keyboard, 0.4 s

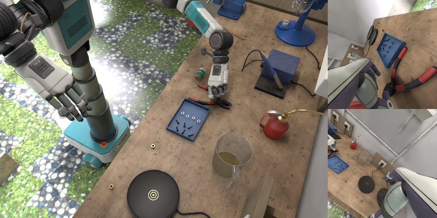R -229 503 379, 0 100 0, 88 0 -48, 93, tips 15 -10 122, 21 103 119, 4 105 123, -13 105 119, -28 101 98. L 238 852 678, 37 91 -18, 46 -1 89, 24, tips 16 -18 106, 16 -78 105, 6 -36 86, -8 -31 78, -18 -33 70. Camera 905, 1 82 58, 100 -1 0

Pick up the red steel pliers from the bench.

L> d14 f16 s7 k1 e1 x1
